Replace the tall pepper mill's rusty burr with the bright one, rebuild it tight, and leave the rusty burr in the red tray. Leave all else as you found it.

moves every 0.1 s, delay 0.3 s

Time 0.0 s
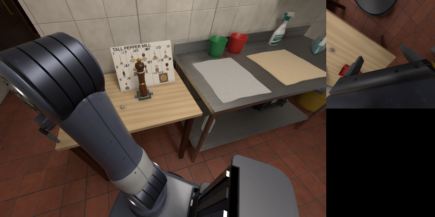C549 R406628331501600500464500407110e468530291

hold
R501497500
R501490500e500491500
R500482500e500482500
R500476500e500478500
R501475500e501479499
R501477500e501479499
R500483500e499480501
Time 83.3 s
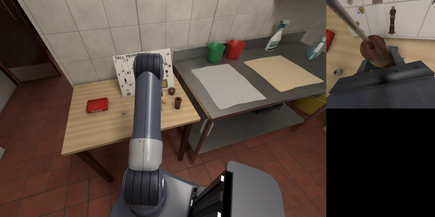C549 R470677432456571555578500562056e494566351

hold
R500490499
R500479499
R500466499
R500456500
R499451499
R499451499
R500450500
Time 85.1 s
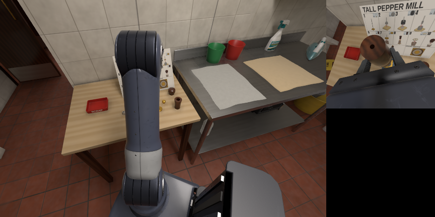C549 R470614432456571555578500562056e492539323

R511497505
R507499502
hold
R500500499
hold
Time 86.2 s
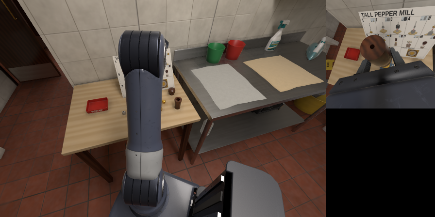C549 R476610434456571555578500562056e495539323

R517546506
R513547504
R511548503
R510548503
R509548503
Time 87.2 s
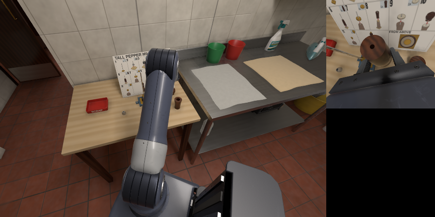C549 R493657441456570555578500562056e505561346

R501526499
R500518499
R500509499
R500502499
R500500499
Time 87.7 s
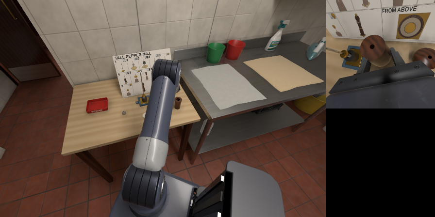C549 R496677442455570555578500563056e508574354

hold
hold
R500500499500500500518
hold
hold
hold
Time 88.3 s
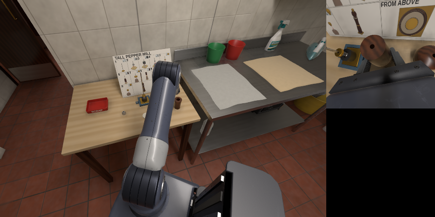C549 R496680442455570556578500562056e509576355

R499499499
hold
R502495496
R507488491
R512479484
R516473478
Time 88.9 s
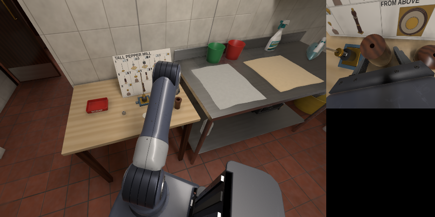C549 R496680442455570555578500562074e509576355

R512472475
R503477473
R489484471500499500464
R473492470
R461497477
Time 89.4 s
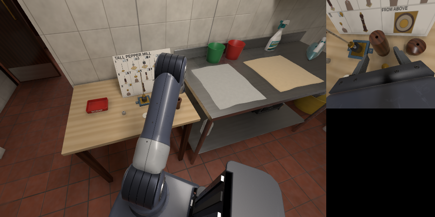C549 R502668432456570556578500562074e511564347

R454498490499500500500
R457499501
R467499506
R480499506
R492499503
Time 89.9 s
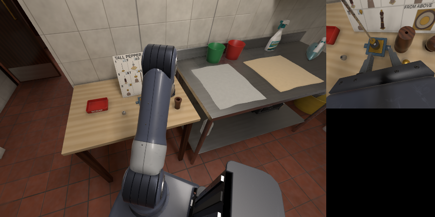C549 R484664421455570555578500563041e503554341

hold
hold
hold
R495504506
R490509512
R486512515
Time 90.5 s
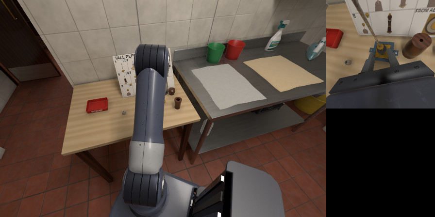C549 R477664424455571555578501563038e497555342

R486512516501500499500
R490508512
R494503506
R498501501
hold
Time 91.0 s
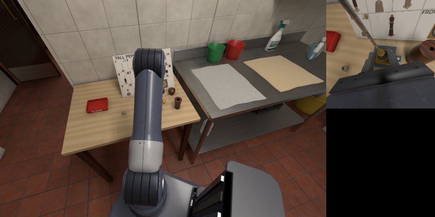C549 R472669430456571555578500563038e495560347

hold
R500499499500500500462
hold
hold
hold
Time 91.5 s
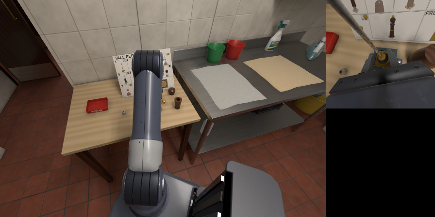C549 R470671432456571555578499563038e494562349

hold
hold
R500490500
R500479500
R500466499
R500457499
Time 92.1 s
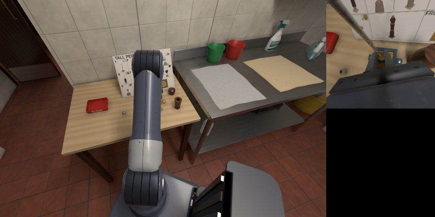C549 R470670432456571555578500563021e494562348

R500452499
R499451499
R499450499
R500451500
R500451500
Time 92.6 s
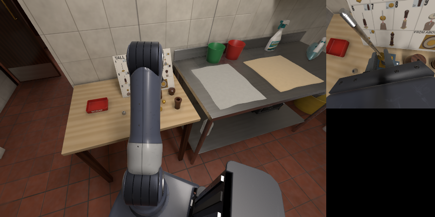C549 R471649432456571555578499563021e493551339

R500452499
R499458499
R499465499
R499477496
R500486491
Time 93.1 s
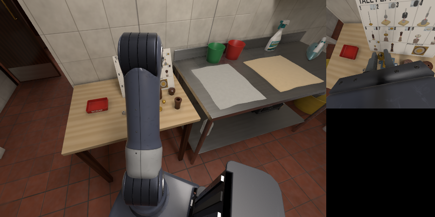C549 R471623432456571555578499563021e493541326

R499495482
R498498476
R498499477
R499499482
R500500490
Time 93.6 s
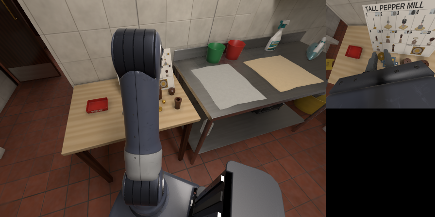C549 R470614426456571555578500563021e492537319

hold
hold
hold
R500511497
R499524495500500501500
R499537494
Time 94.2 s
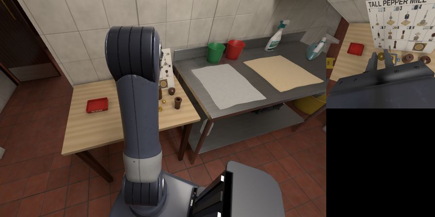C549 R470614420456571555578500563021e492534313

R500547493
R500553491
R500554491
R500554491
R500553491
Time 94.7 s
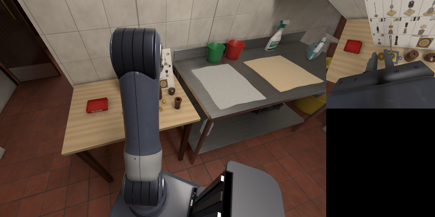C549 R469629418455570555578500563021e492537319

R500553490
R499552491
R499548493
R500543494
R500536496
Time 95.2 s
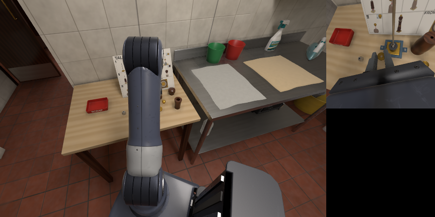C549 R469659413455570555578501563021e493547335

R500530497
R500520498
R500511499
R500504500
hold
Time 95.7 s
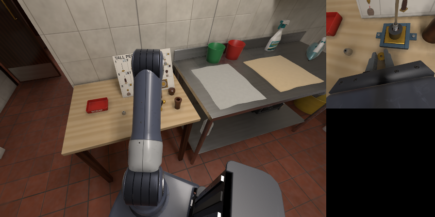C549 R469682410455570555578500563021e494562348

hold
R500501499499500499517
hold
R499500500500500500500
hold
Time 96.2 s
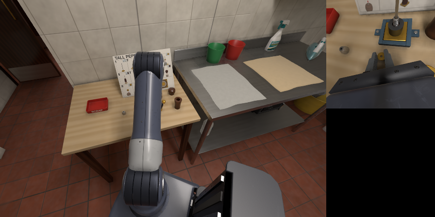C549 R469685410455570555578500563021e494564350

R500494498
R503484495
R507476495
R509472498
R509475510500500500490
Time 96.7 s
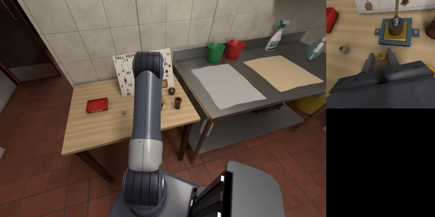C549 R469684410456571555578500563038e494563349

R511481527
R511486535
R509490530
R506493519
R503497507
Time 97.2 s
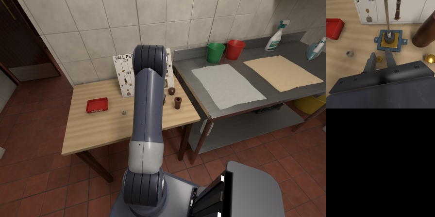C549 R474671415456571555578500563028e496556343

R500499501
hold
hold
R495504505
R489508512
R486511515
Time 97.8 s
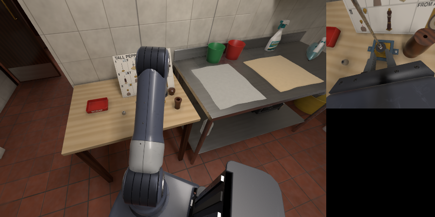C549 R477669424456571555578500563028e498557345

R486511515501500500500
R490508512
R494504506
hold
R500499500
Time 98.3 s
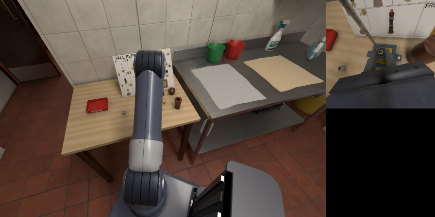C549 R472673430456571555578500563028e495563349

hold
R500499500500500500472
hold
R500500499
hold
hold
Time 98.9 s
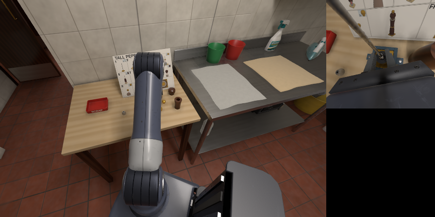C549 R470675432456570555578500563024e494565351

hold
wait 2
R500489499
R500476499
R499461500
R499451500
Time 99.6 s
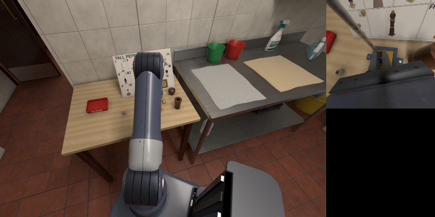C549 R470674432455570555578500563012e494565350

R500447499
R500446499
R500446500
R500445500
R500446500
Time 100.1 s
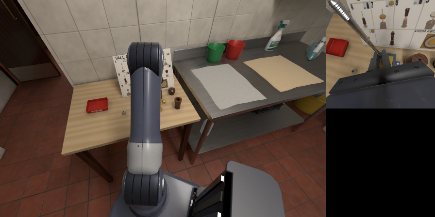C549 R470651432456570555578500563012e493552340

R499448500
R499454500
R500460499
R503473498
R508486496
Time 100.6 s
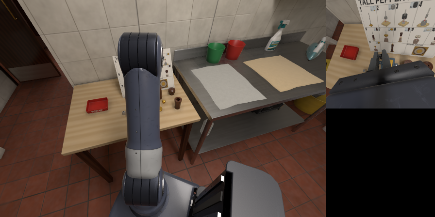C549 R470622432456571555578500562012e493541326

R516495494
R521498490
R520499490
R516500492
R509500496
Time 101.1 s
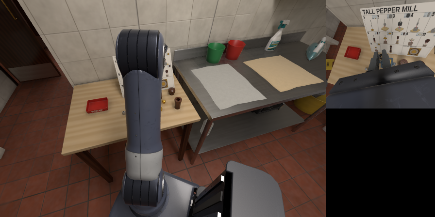C549 R475612430456570555578500562012e494538321

hold
hold
R502511499
R504524498
R506538497
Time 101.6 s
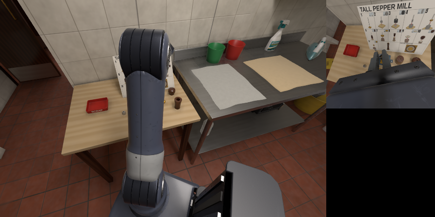C549 R481612427456570555578500563012e496537318

R508547496
R509553495
R509553495
R510553495
R509553495
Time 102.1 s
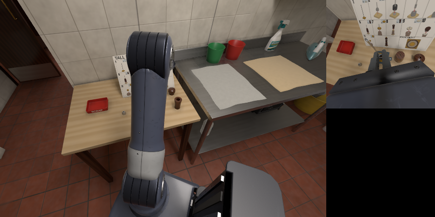C549 R484630426455570555578500563012e498540324

R509553495
R509552495
R507549496
R505543497500500499500
R503536498
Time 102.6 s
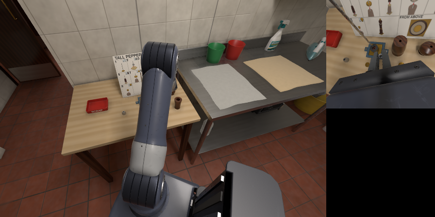C549 R489660424455570555578500563012e503552338

R502530498
R501521498
R500510499
R499503499
R499500500
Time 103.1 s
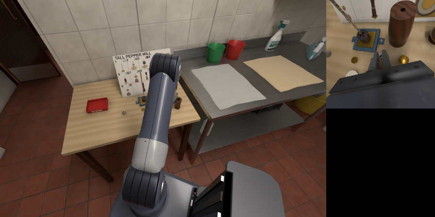C549 R491681423456571555578500563012e507565349

hold
hold
R500500499500500500517
hold
hold
hold
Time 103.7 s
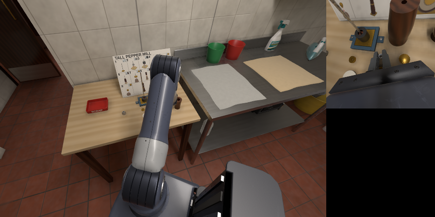C549 R491683423456571555578500563012e508567351

hold
hold
R500495499
R502488496
R504481494
R504477492
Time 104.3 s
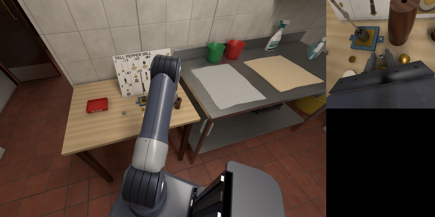C549 R491683423456571555578500563029e508567350

R498480495
R489488499
R478496503
R468502507
R468505507500500500526
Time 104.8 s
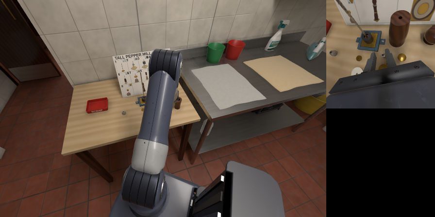C549 R492673420456571555578500563029e507560345

R475504506
R485501503
R493500500
hold
hold
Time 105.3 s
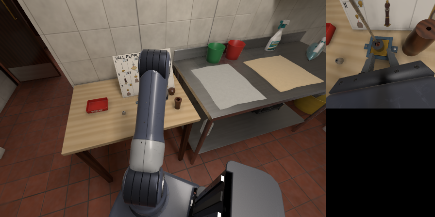C549 R478674424456571555578500563042e499561347

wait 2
R495504506
R490509512
R486512516
R486511516
R490508511
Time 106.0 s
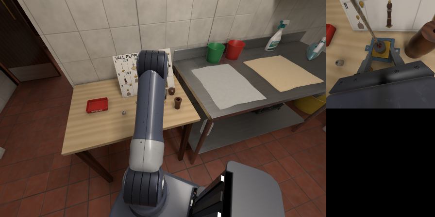C549 R475676426456571555578500563055e497562348

R494504506
hold
hold
R500499499500500500460
R500499499500500500460
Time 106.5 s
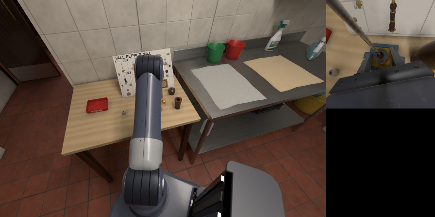C549 R470681432456571555578500563055e494568353

R500499500500500500460
R500499500500500500460
R500499499500500500490
R500499499500500500490
R500499499500500500490
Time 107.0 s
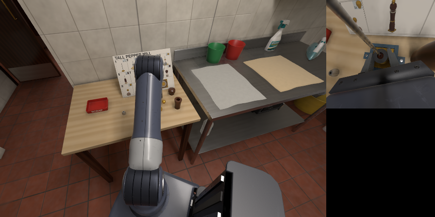C549 R470680432456571555578500563039e494569353

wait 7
R501499499
hold
hold
hold
R500489499
R500478499
R500466499
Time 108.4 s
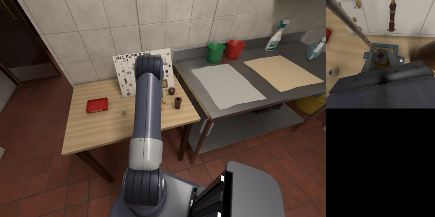C549 R470680432456571555578500563038e494569353

R499457499
R500451499
R500450499
R500450499
R500451500
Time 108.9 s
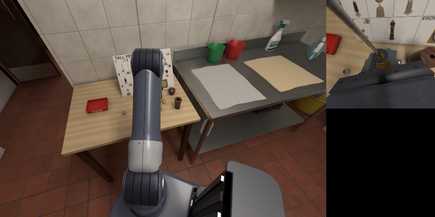C549 R470664432456571555578500563038e494560347

R500451500501500501500
R500451499
R500450499500500500500
R500452500
R499457499
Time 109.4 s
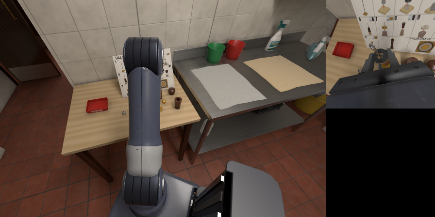C549 R471637432455570555578500563038e493546333

R500464498
R501475496
R504486493
R508495485
R512498479
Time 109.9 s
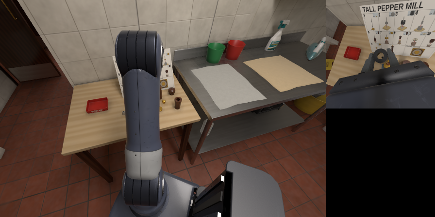C549 R471614432456571555578500563038e493539323

R511499480
R509499484
R504500491
R501500497
hold
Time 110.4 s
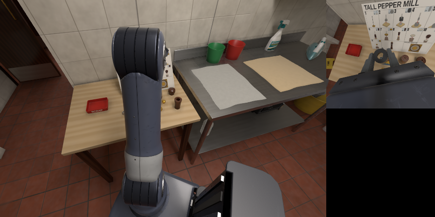C549 R476612423456571555578500563038e494535316

hold
R501510498
R502523496
R504538494
R505548492
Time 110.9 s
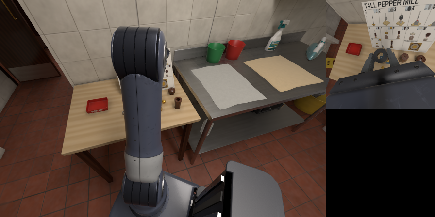C549 R476613422456571555578500563038e494534314

R505552491
R504553490
R504553490
R505552491
R505553490
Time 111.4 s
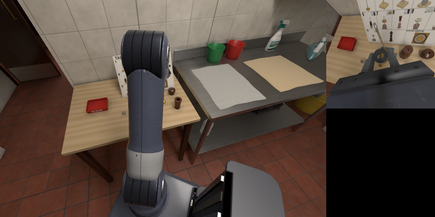C549 R479637418456571555578500563038e496539322

R505553491
R504548492
R503543494
R502536496
R501530497
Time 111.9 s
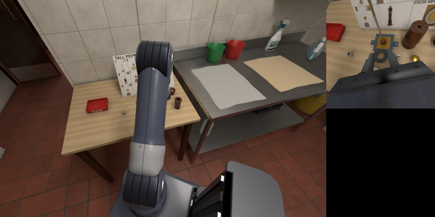C549 R481666413455571555578500563038e500550338

R500519498
R500510499
R500504500
hold
hold
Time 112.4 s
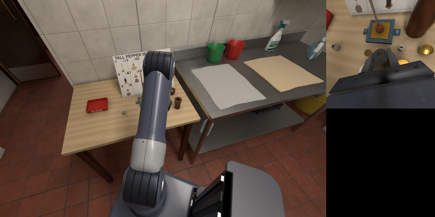C549 R482683412456571555578500563038e502563348

R499500499500500500516
hold
hold
hold
R500497499
R503488496
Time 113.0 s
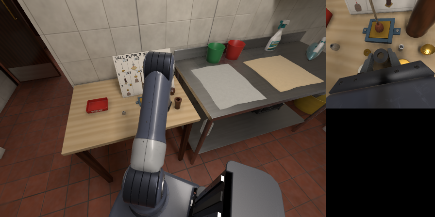C549 R482683412456571555578500563047e502564349

R505479494
R504476496
R501479501
R494489515
R486500527500500500488
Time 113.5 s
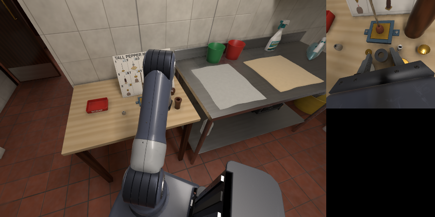C549 R483679411456571555578500563054e503560346

R484505529
R487504524
R493502513
R498500504
hold
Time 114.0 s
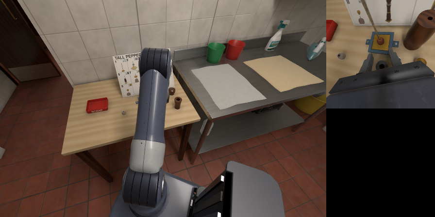C549 R479675420456571555578500563042e499560346

R500499499
hold
hold
R495504505
R490508512
R486511516
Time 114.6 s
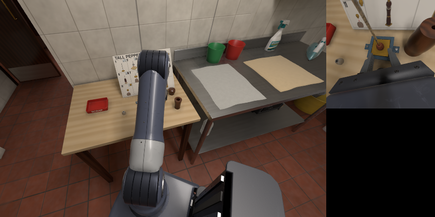C549 R477675424456571555578500563042e498562348

R486512515
R490508511
R494503506
R498501502
hold
